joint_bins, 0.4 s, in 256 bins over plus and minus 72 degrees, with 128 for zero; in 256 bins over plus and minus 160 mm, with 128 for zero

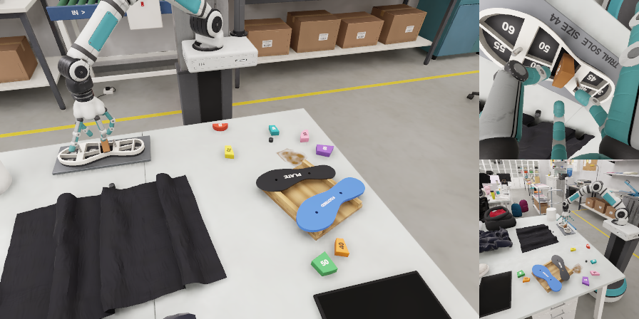R joints 52 46 81 0 53 -118, 446 -494 110, 0 0 -100, 40 92 0, 50, tips 0 -33 147, 113 -37 129, 20 27 146, -19 26 147, -110 -36 132. Torso joints 715. Base. Camera 1434 -246 765, -72 22 -66, 27 96 2

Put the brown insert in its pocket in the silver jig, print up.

127 126 132 128 126 84 81 128 128 128 128 128 128 128 128 128 128 128 128 128 128 128 128 128 128 128
